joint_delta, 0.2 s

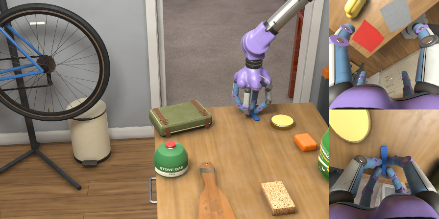R joints -56 137 80 158 -49 35, 563 -582 18, 0 0 -100, 85 -53 0, 25, tips 0 -22 178, 22 1 178, 1 22 178, -22 -1 178. L joints -4 134 120 -74 78 -89, 444 406 285, 0 0 -100, 0 -100 0, 195, tips 0 110 179, 110 0 179, 0 -110 179, -110 0 179. Camera 1023 828 885, -8 -86 -51, -99 12 -3

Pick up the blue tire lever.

R518493509488487513482t500504498i495498498m499495498r505501497 L501499500498501500500
